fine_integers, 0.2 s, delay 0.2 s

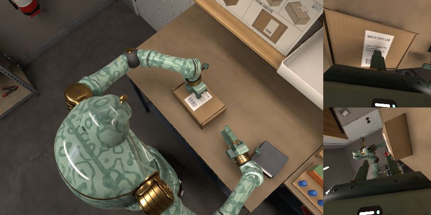R 460 -207 135, 24 97 -2, -15 2 -99, 50. L 499 5 94, -1 -26 -97, -6 -96 26, 0. Base. Camera 161 -331 1225, 14 34 -93, 76 -64 -12
45953,-20691,13513,-15606,3036,-714,5027,49899,484,9394,28765,-946,-17,0,0,0,0

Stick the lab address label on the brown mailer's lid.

45897,-20678,13553,-15610,3030,-720,5027,46962,708,10223,28762,-938,-6,25,-5,2,-1
